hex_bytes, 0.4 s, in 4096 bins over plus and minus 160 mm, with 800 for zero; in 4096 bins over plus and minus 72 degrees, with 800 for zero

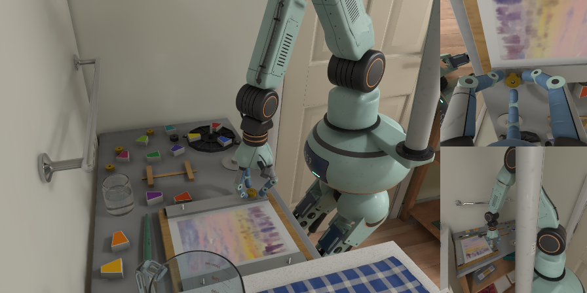R 84 557 706, 0 100 0, -95 0 30, 36, tips 0 -27 146, 22 13 146, -23 13 146. Base. Camera 1425, 0 51 86, 100 0 0

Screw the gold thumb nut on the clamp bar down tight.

8037FD8528018007F9B9B800800800800800800800800800800800800
